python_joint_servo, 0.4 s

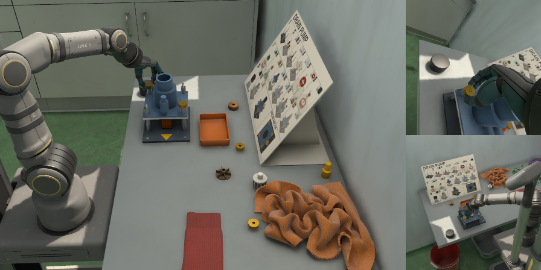R joints 0 -15 57 115 1 37 18, 268 355 107, 0 0 -100, 76 65 0, 24, tips 9 22 104, 18 57 105, 4 60 105. Torso joints 374. Base. Camera 410 -753 809, 1 77 -63, 100 -3 -1
arm.servo_j([0.001, -0.257, 0.986, 2.012, 0.024, 0.650, 0.322])
arm.gripper.move(0.024)
arm.move_thumb(0.009, 0.022, 0.104)
arm.move_index(0.018, 0.057, 0.105)
arm.move_middle(0.004, 0.060, 0.105)
torso.move(0.374)
base.move(0.000, 0.000, 0.000)

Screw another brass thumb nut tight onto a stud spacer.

arm.servo_j([-0.232, -0.181, 0.693, 2.017, 0.295, 0.636, -0.275])
arm.move_middle(0.004, 0.059, 0.105)
